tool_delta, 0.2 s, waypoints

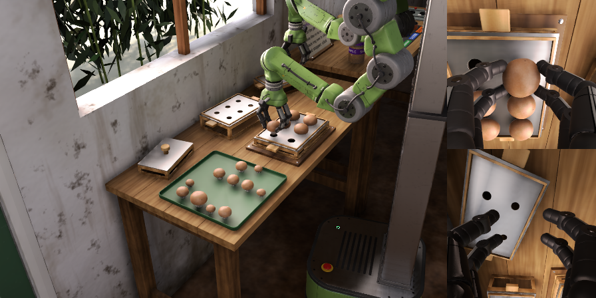R 270 829 1993, 0 100 -1, 81 0 -59, 54, tips 18 -35 146, 18 35 146, -18 34 146, -18 -35 146. L 137 872 1517, 0 100 0, -80 0 60, 34, tips 19 25 146, 18 -25 146, -18 -25 146, -18 24 146. Base. Camera 960, -3 54 84, 100 5 0

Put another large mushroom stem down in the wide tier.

R500500500500500500501t500501500i500499500m500500500r500500500 L500501507500500500485t500496499i500508498m500506498r500492498 B500500500
